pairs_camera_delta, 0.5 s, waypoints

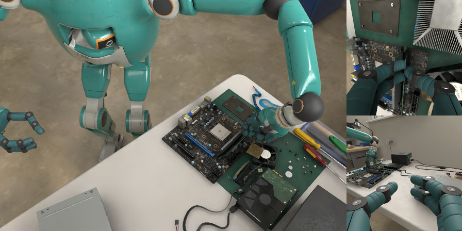R -345 51 784, 94 31 -12, -32 75 -58, 20, tips 0 -19 146, 12 18 146, -12 18 147. L 231 51 962, -39 30 87, 62 78 1, 0, tips 0 8 144, 12 -5 146, -12 -6 146. Camera 835, 0 -61 -79

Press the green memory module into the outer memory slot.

R: position x=+0 y=+0 z=+0 grip=+1 thumb thumb_x=+0 thumb_y=+0 thumb_z=+0 index index_x=+0 index_y=+0 index_z=+0 middle middle_x=+0 middle_y=+0 middle_z=+0 | L: position x=+2 y=-1 z=+1 rotation rx=+0.5 ry=+0.7 rz=+0.1 thumb thumb_x=+0 thumb_y=-11 thumb_z=-6 index index_x=+0 index_y=+9 index_z=-5 middle middle_x=+0 middle_y=+8 middle_z=-4
